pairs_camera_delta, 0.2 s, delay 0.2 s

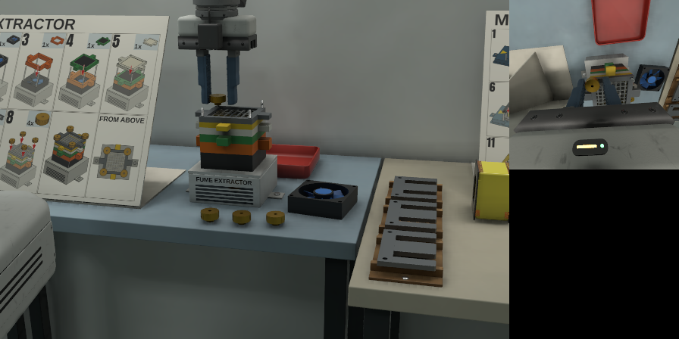R -55 -114 1031, 1 95 30, 97 6 -25, 31. Base. Camera 1141, -1 -96 -30

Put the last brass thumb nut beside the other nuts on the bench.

position x=-3 y=+0 z=+0 rotation rx=-0.2 ry=-0.1 rz=-0.1 | base forward=+0 left=+0 turn_left=+0.0
